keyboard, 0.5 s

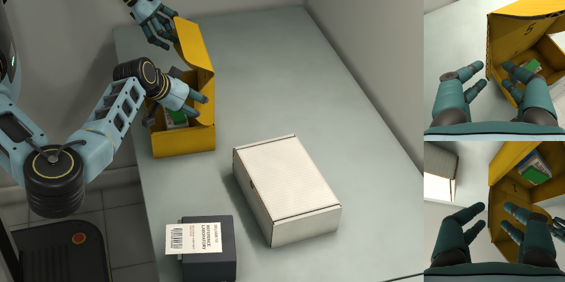R -54 814 1012, 47 71 52, -74 0 67, 30, tips 19 -23 131, 19 23 131, -19 19 130, -19 -25 132. L -114 817 1291, 65 72 -24, -34 0 -94, 30, tips 19 21 131, 19 -26 132, -19 -22 131, -19 22 132. Base. Camera 1003, -1 68 73, 100 1 0

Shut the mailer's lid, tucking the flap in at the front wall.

R> d7 r24 s32 i12 e7 j22 z29 thumb 0 -2 2 index 0 3 0 middle 0 3 0 ring 0 -1 1 L> a10 r28 w36 k20 q4 j13 z28 thumb 0 3 0 middle 0 0 1 ring 0 3 0
